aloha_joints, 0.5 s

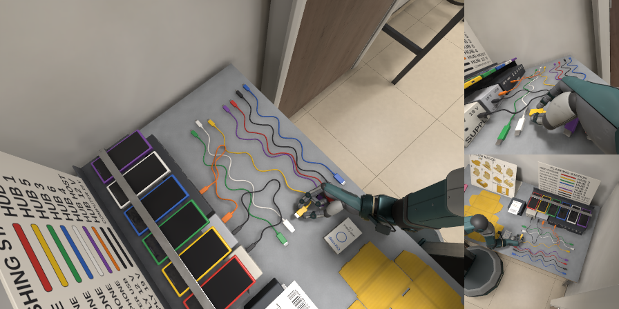R joints -36 84 106 -78 72, 469 346 34, 20 86 -47, 97 -23 0, 4, tips 16 34 124, 15 61 126, 7 45 63. Torso joints 814. Base. Camera 524 511 719, 27 -16 -95, -63 -78 -5
[-0.633, 1.469, 1.848, -1.359, 1.259, 0.05, 0.016, 0.034, 0.124, 0.015, 0.061, 0.126, 0.007, 0.045, 0.063, 0.814, 0.000, 0.000, 0.000]

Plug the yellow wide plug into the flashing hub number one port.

[-0.633, 1.464, 1.852, -1.360, 1.260, 0.00, 0.016, 0.042, 0.122, 0.016, 0.053, 0.123, 0.007, 0.045, 0.063, 0.815, 0.000, 0.000, 0.000]
